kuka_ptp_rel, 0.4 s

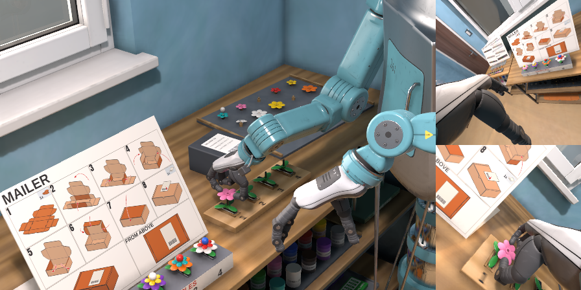R joints 27 -1 -39 83 -25 -96 82, 486 -113 58, 0 0 -100, 67 -74 0, 21, tips 17 22 106, 17 71 108, 6 44 65. L joints 39 98 -42 129 68 -47 37, 408 387 293, 0 0 -100, -99 12 0, 96, tips 15 12 123, 21 -106 124, 4 -106 125. Torso joints 332. Base. Camera 654 1257 971, -9 -87 -49, -99 13 -4

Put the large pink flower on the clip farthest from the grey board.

R: PTP_REL {A1 0.81, A2 0.50, A3 -1.36, A4 -1.80, A5 1.25, A6 0.85, A7 1.72}
R: GRIP(5.4)
L: PTP_REL {A1 -0.03, A2 -0.06, A3 -0.03, A4 -0.05, A5 -0.05, A6 0.01, A7 -0.01}
